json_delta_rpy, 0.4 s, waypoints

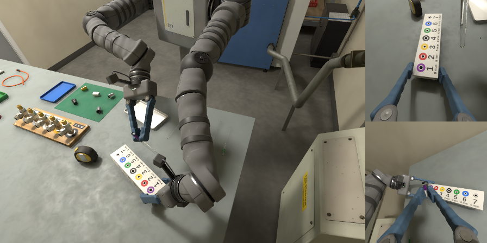R 616 283 194, 61 52 -60, 35 -86 -38, 6. L 667 362 39, 10 -66 -75, -97 9 -21, 69. Camera 810 642 642, -50 -48 -72, -64 77 -7

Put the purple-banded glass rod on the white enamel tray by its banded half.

{"right": {"position": {"x": -50.8, "y": -57.5, "z": -11.2}, "rotation": {"roll": 6.3, "pitch": 19.2, "yaw": -19.4}, "grip": 0.00}, "left": {"position": {"x": -0.3, "y": -0.1, "z": -2.0}, "rotation": {"roll": 0.0, "pitch": -0.2, "yaw": -0.1}, "grip": 0.48}}
